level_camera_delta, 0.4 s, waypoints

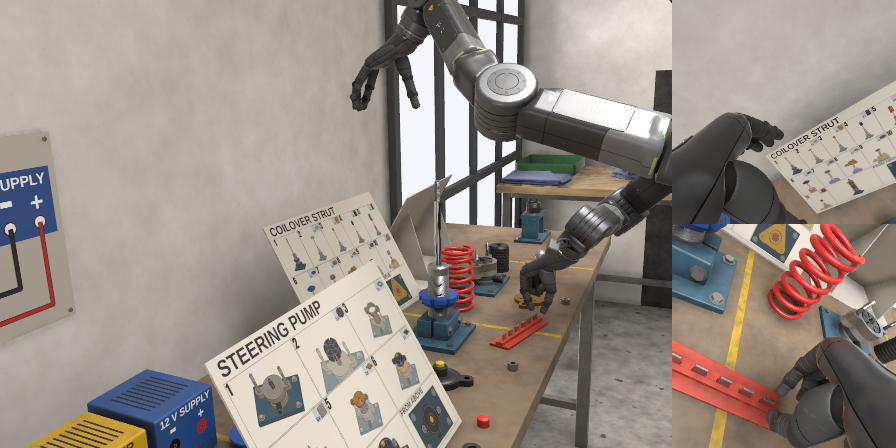R 421 524 1332, 0 100 0, -64 0 76, 6, tips 15 32 124, 16 61 125, 6 44 74, -10 40 66, -22 39 60. L 103 65 1316, 0 100 0, 88 0 -47, 96, tips 15 12 123, 21 -106 124, 4 -106 125, -13 -107 122, -28 -104 102. Base. Camera 567, -1 23 97, 100 5 0

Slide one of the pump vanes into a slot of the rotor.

R496516498500500500499t500500500i500500500m500500500r500500499l500500499 L500500501500500500500 B500500500
